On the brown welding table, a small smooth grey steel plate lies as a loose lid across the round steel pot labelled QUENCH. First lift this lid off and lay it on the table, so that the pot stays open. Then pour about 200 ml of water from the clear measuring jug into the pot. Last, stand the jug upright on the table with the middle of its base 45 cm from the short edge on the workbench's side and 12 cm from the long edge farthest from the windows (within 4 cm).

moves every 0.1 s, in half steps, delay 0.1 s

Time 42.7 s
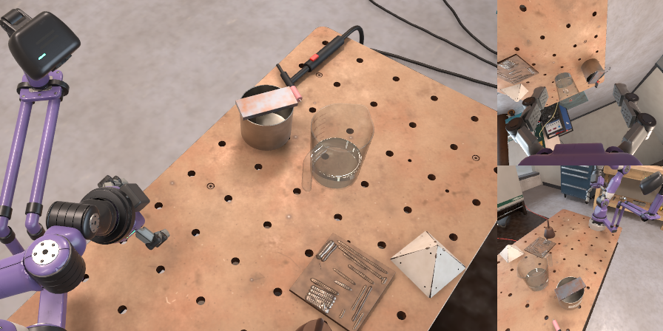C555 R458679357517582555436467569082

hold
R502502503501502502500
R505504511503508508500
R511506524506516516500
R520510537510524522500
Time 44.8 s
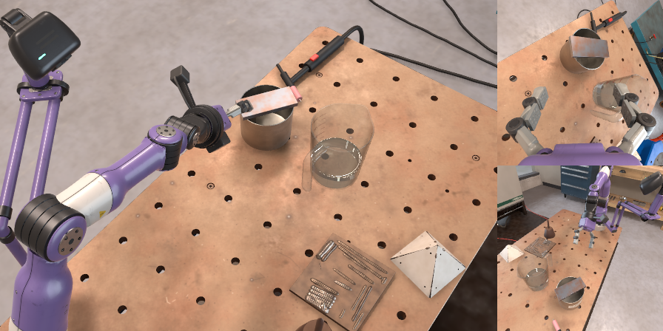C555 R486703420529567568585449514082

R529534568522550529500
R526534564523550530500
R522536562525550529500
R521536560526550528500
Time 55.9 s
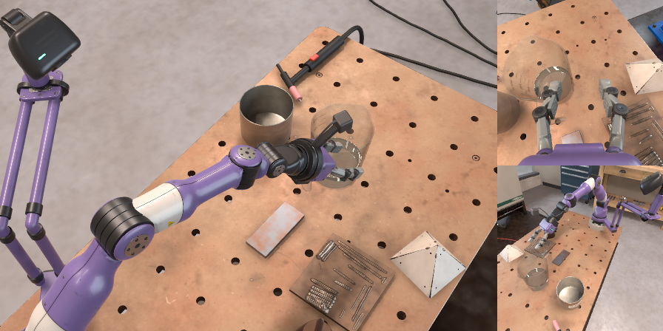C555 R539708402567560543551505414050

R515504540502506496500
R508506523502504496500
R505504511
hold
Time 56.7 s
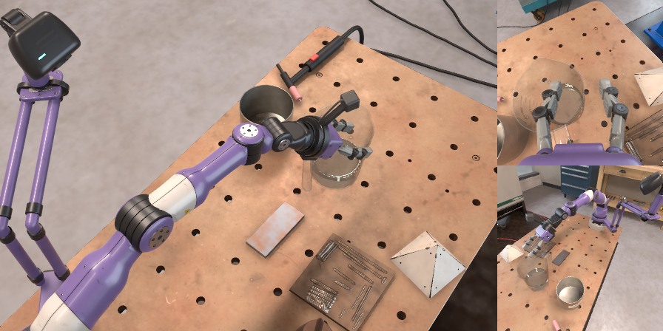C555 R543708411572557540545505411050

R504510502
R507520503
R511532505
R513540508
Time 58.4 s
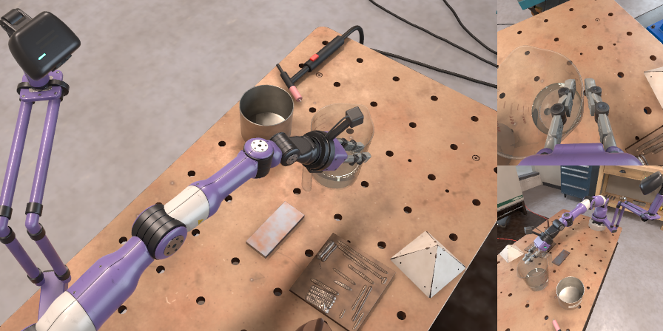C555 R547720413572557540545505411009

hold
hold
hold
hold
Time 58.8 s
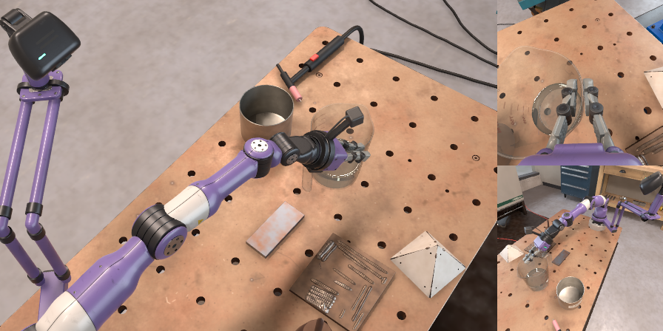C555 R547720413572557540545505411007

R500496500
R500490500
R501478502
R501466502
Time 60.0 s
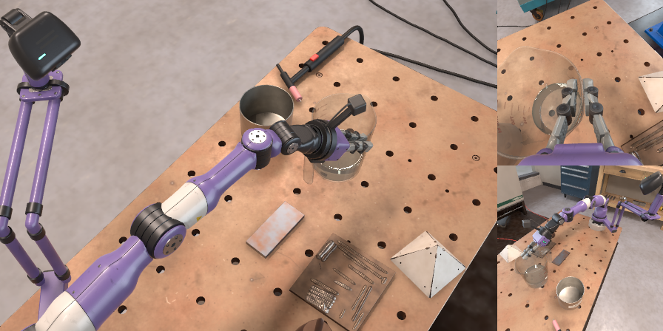C555 R547713413572557539545505411007

hold
R497496502501496502500
R495496503502490503500
R492496506501484502500
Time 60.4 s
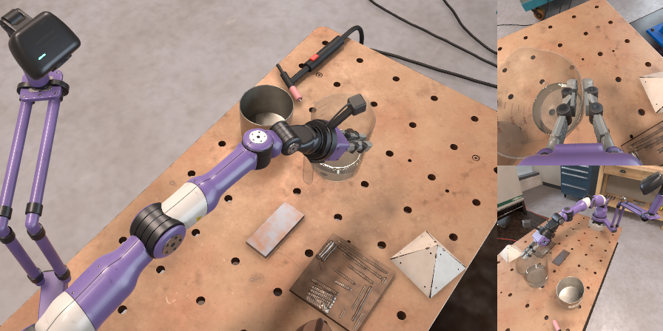C555 R546713413570558541547505412007

R486496507499476503500
R480494509499470503500
R477492508499466503500
R473494506499464503500
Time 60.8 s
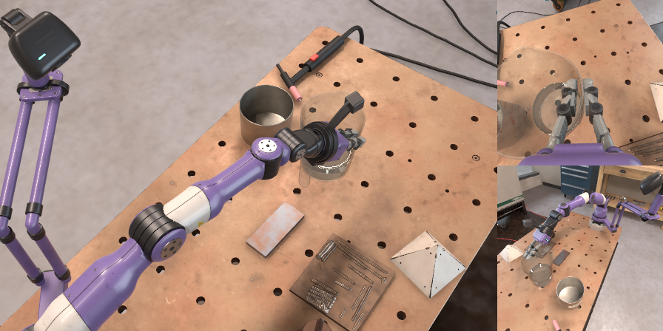C555 R543712415560559554564506423007

R469496504499464503500
R465494502499464503500
R462496501499464503500
R460498501501464502500
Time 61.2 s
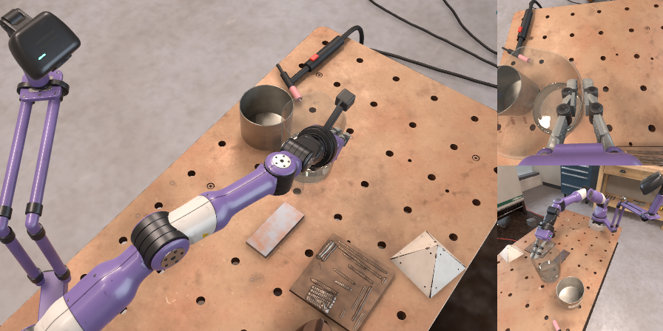C555 R536711416542561568583506444007

R457498500501462502500
R452500501501462502500
R449500503501464502500
R446502505501464502500
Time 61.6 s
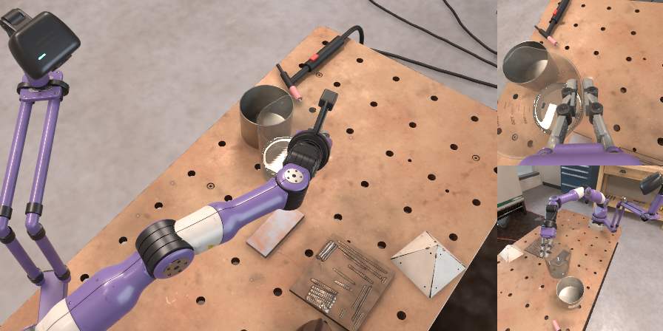C555 R526711416520561577595507469007

R442504507501464502500
R440504507504462502500
R436504509504462502500
R435506510504464499500
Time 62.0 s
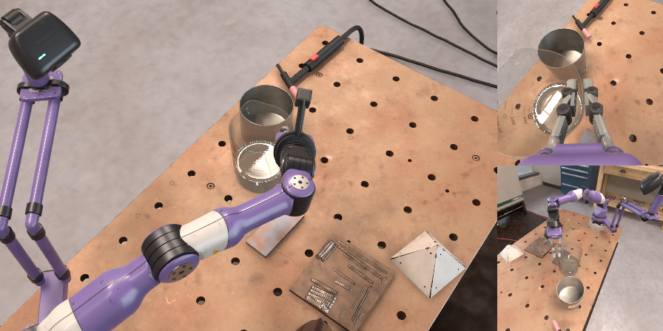C555 R513712418498560580600507497007

R433506509504464499500
R441512506503468501500
R450518505503474501500
R465522505503482501500
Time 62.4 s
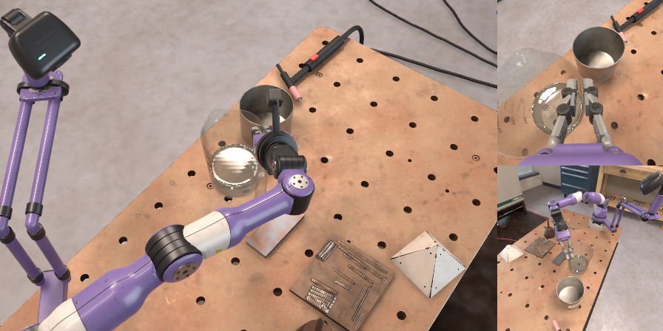C555 R500714420479558579597506522007

R479524502501490502500
R490524499
R496518498
R498510497
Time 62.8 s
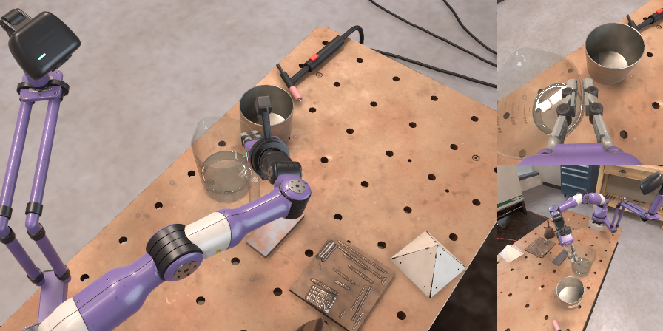C555 R496719420473556578596505529007

R499506498497500502540
R500504500498498501540
R500502500498498501540
R500500500500500500540
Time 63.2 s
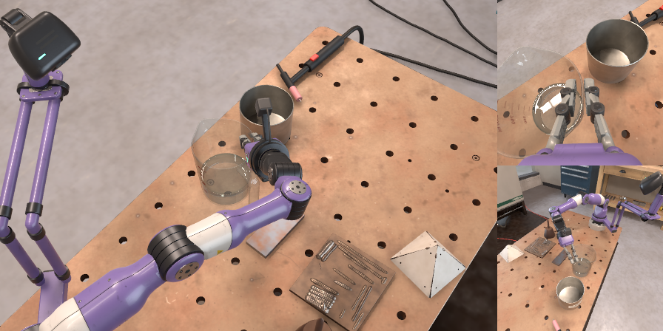C555 R495720420472557577595506530017

hold
hold
hold
hold
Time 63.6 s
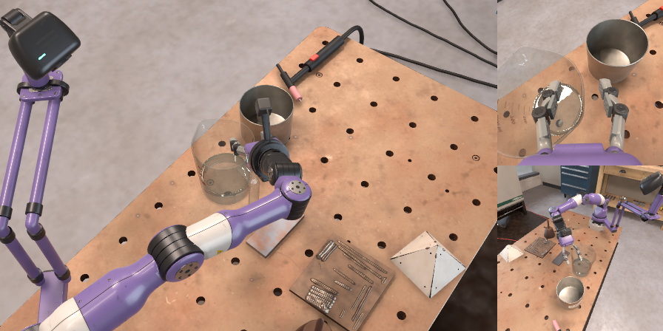C555 R495720420472557577595506530050

R502494496503502501500
R503484493507502503500
R504470488513502505500
R506460484519504507482
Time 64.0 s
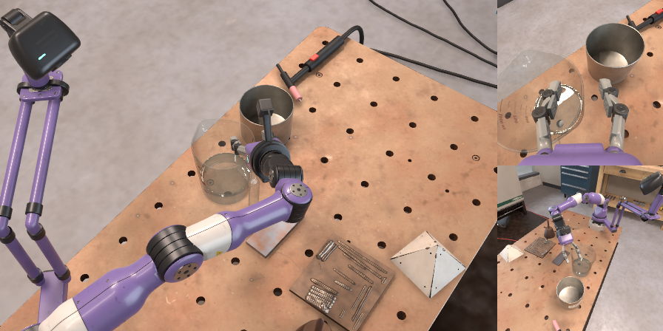C555 R496718419473554580596506529050

R508456480519510507500
R509458477514516507500
R509468474504526507500
R507480471497536507500
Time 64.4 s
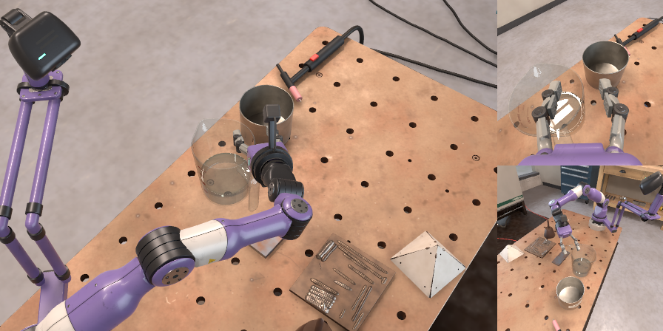C555 R498709414479542588598508519050

R503490464493544504500
R499498455489550502500
R495502446487554502500
R490506439485554503500
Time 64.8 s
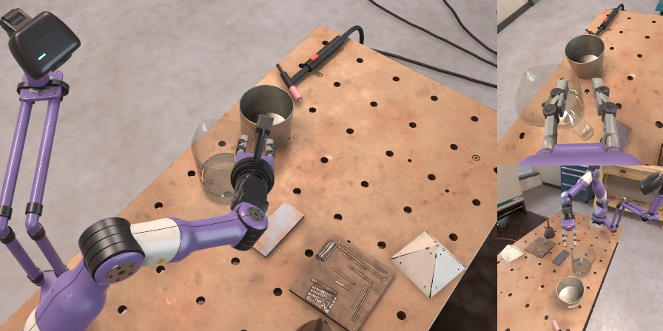C555 R498706405510547588598511483032

R485518438485556503500
R480530441487556502500
R479548454489552502500
R479564468489546502500
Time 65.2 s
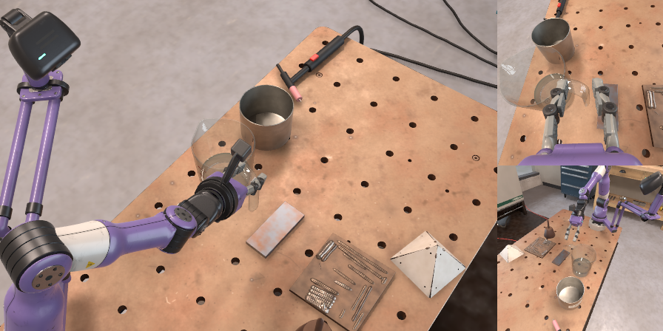C555 R495711392544554572582509444032

R480568485488538501500
R482564495492530498500
R487548502494518499500
R491530504497510499500
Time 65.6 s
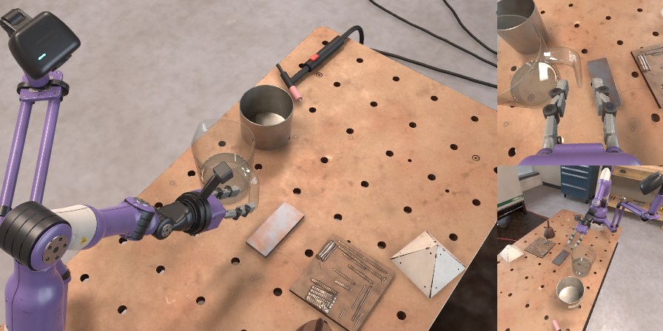C555 R491725389560558554565504424032

R495514503
hold
hold
R506500506502500496500
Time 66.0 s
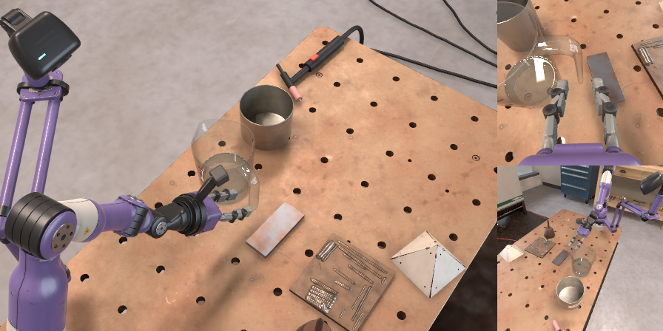C555 R490728389562558552562504422032

R512502511507500493500
R518504517511500488500
R526504521513500484500
R525502519512500485500
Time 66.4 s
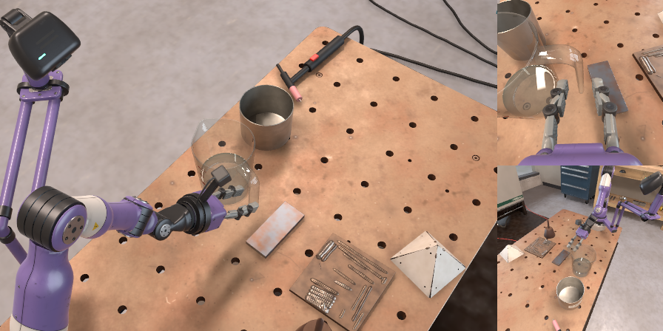C555 R493729392566550556562504422032

R520502515508500490500
R513502513506500494500
R509500506
R504500502
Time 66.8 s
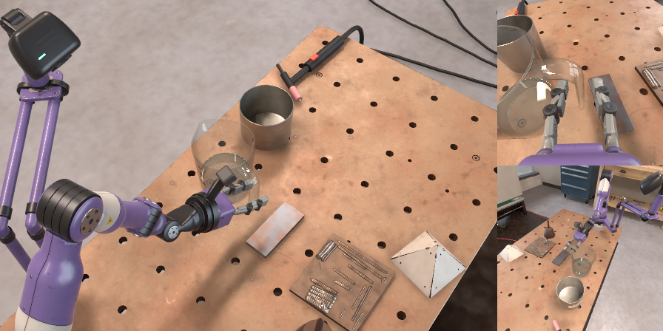C555 R497729396569542558563504422032

R501500502
hold
R500500500500500500468
hold
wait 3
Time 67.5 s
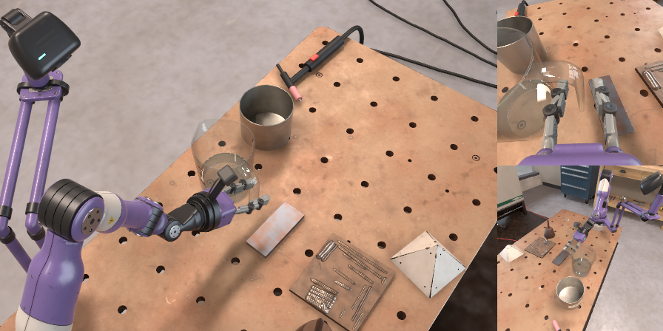C555 R498729396570542558563504422032

hold
hold
hold
hold
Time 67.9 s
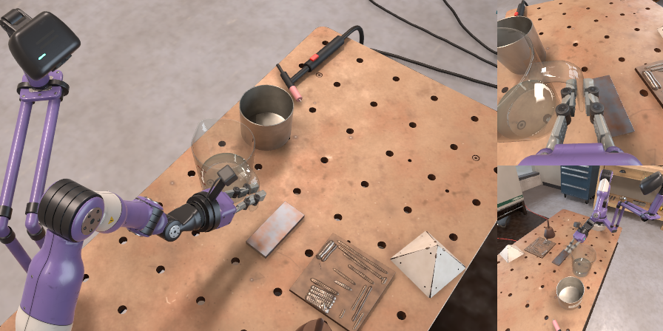C555 R498729396570542558563504422009

R498494501
R498486501
R500472500
R500464500
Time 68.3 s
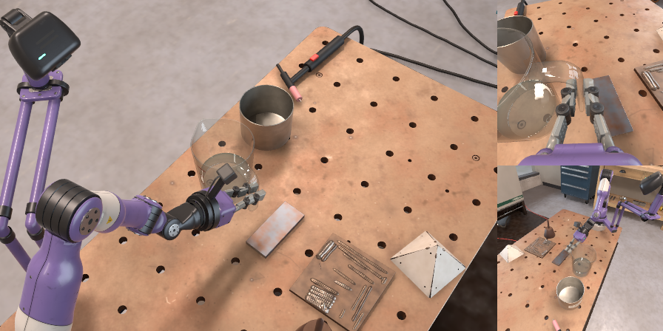C555 R497728396570543557563503422009

R500468500
R501478502
R501488502
hold
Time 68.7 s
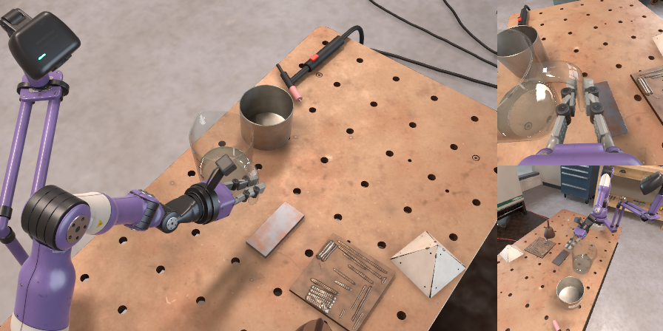C555 R498722396570543558563503422009

hold
R498498501504500502500
hold
R500498500
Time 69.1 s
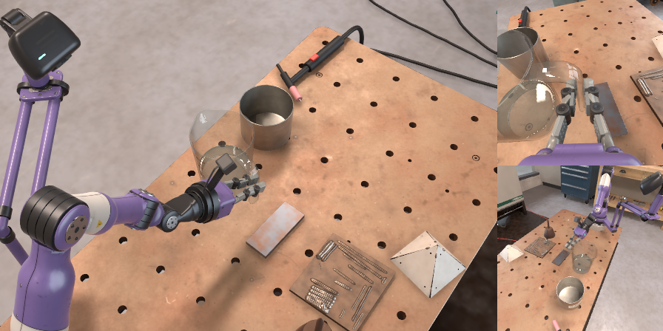C555 R498721396570542558563503422009

R507494500
R514490503503498501500
R526482507501496502500
R540474509501496502500
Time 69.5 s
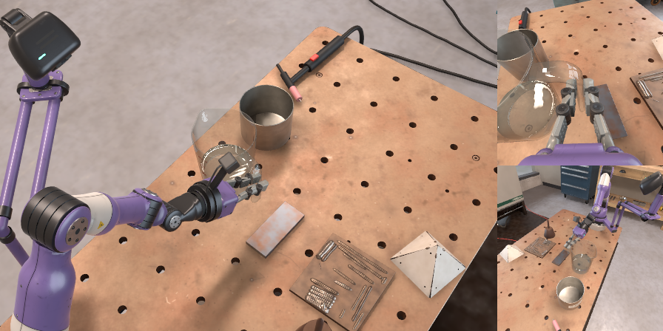C555 R499721396569542558563503423009

R552466513500494500500
R562460516498490497500
R571456520496488493500
R573456523493488490500
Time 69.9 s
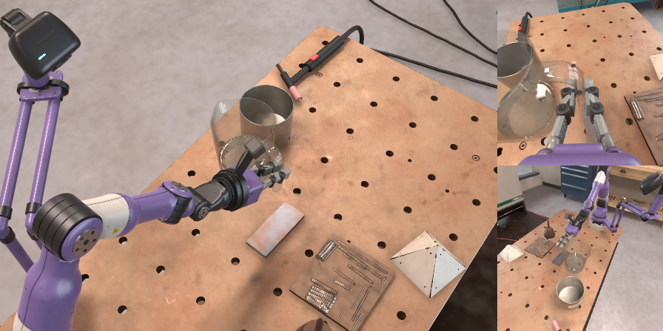C555 R510714399566544561567500426009

R568458526490488485500
R562462528488488482500
R556468532485488478500
R548472535483488475500
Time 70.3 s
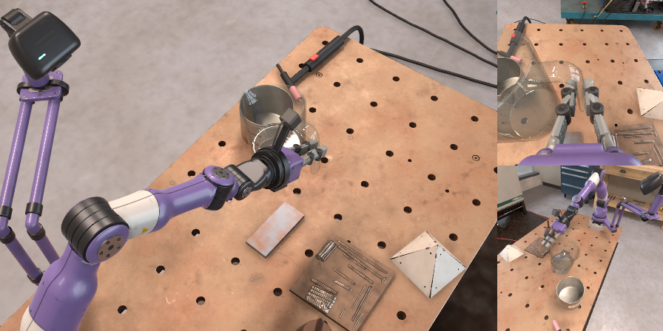C555 R526705405565543563573485434009

R540478538482490473500
R532482541482490473500
R529486543482490473500
R525490544482490473500
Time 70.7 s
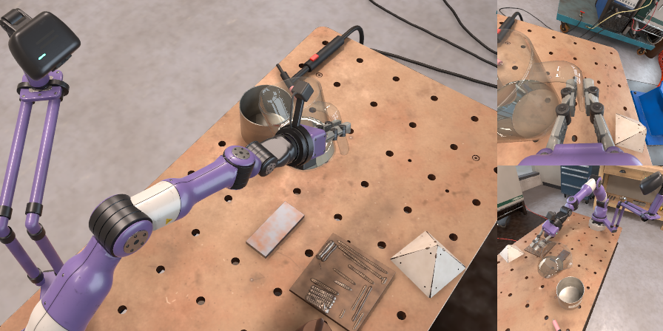C555 R536701413569539561573460444009

R520492540485492474500
R516494538486492476500
R512498533488492482500
R508500526491494487500
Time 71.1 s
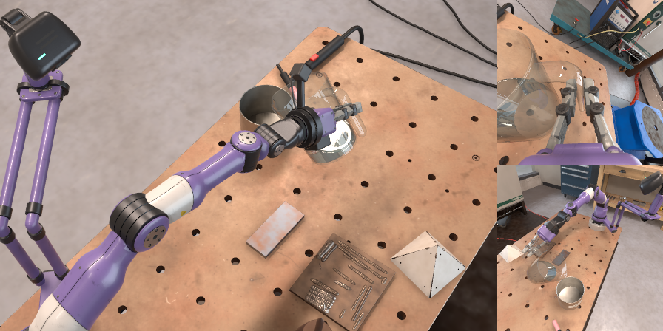C555 R541699422572533561565438456009

R502500518495498489500
R501500512498498494500
R501500504499498498500
R500498500
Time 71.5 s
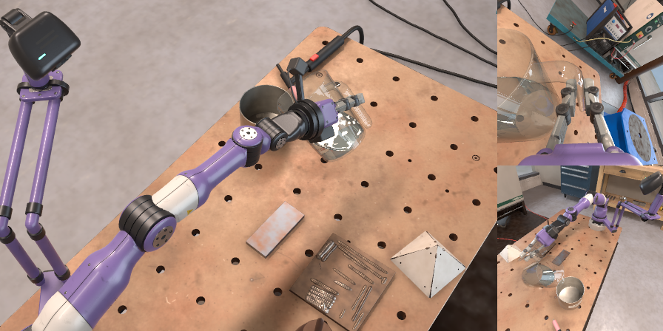C555 R542700426573530561561431462009

hold
hold
hold
R500498500500500500500
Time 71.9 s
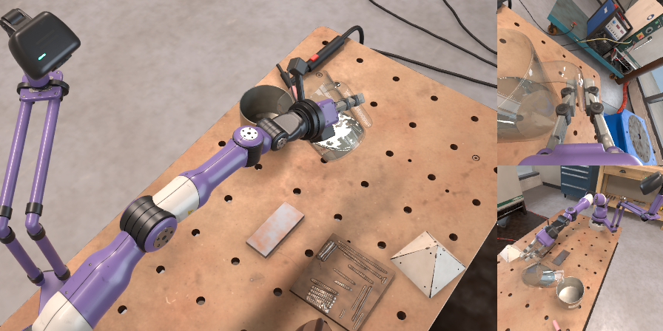C555 R542700426573531561561430462009

hold
hold
hold
hold
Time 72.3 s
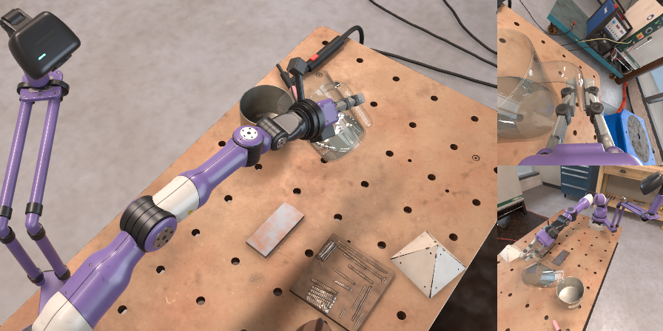C555 R542700426573531561561430463009

hold
hold
hold
hold
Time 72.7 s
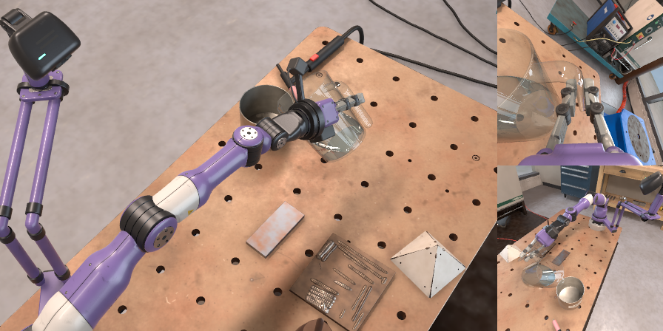C555 R542700426573531561561430463009

hold
R497496502499500498500
R493492504498500497500
R490488507497500492500
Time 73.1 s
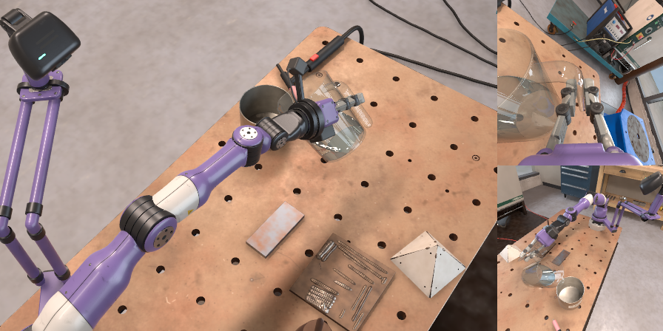C555 R542699427573531561560429463009

R485484510494500487500
R482482512493500486500
R480482513491500487500
R482482512491500487500
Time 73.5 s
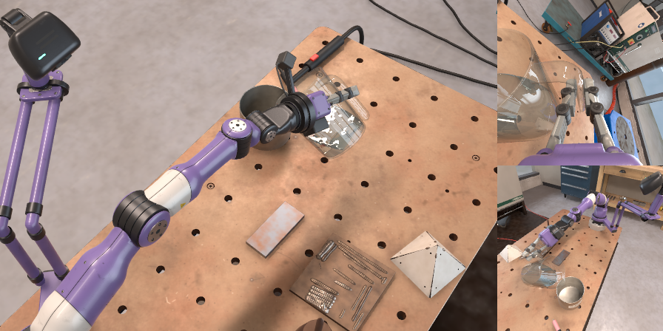C555 R539697429576527559553422467009

R483484511494500487500
R487488509495498489500
R488490508496498491500
R489490505497500492500
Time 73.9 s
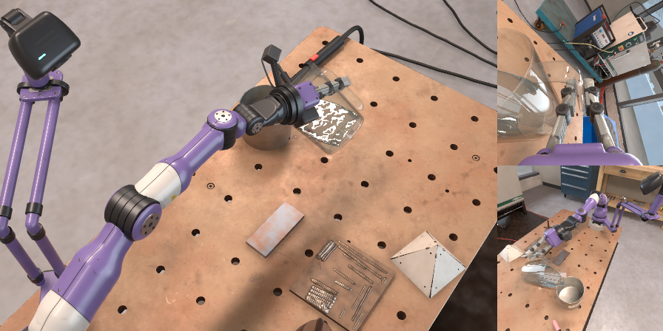C555 R535694431578523558545415472009

R491492504496500493500
R492492506496500493500
R492492506496500493500
R492492506497500492500
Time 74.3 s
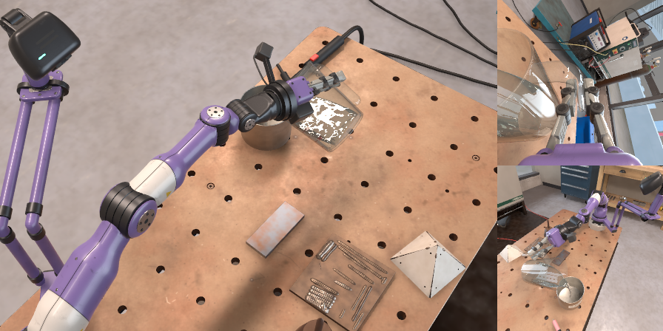C555 R533692432580520557540412476009

R492492506497500492500
R492494506497500495500
R492492506496500493500
R492492506496500493500
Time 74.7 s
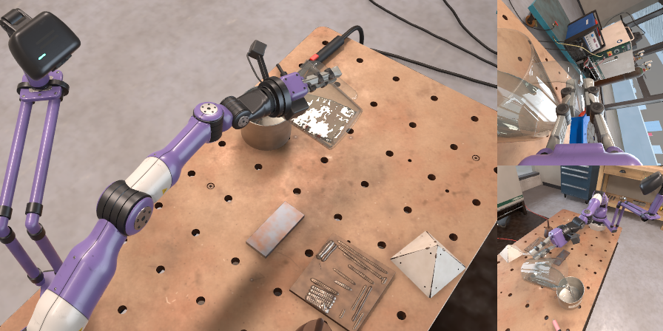C555 R531690433581518556535409479009

R492492506498500494500
R493492504498500494500
R493494504497500495500
R495496503498500497500
